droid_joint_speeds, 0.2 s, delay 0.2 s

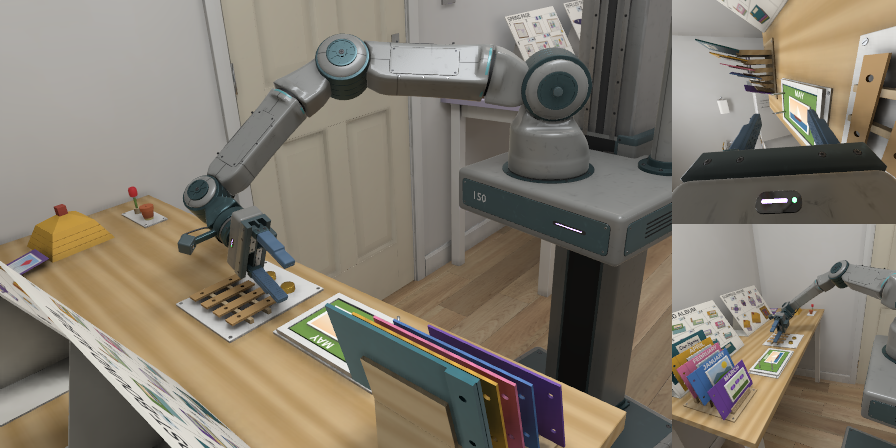R joints -134 -78 -137 67 17 81 142, 617 -59 84, -11 93 -36, 10 -35 -93, 66. Torso joints 542. Base. Camera 939 646 515, -47 -78 -41, -83 55 -9

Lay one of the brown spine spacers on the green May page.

[0.24, 0.38, 0.06, 0.78, -0.03, -1.24, -0.39, 0.40, -0.002, 0.000, 0.000, 0.00]
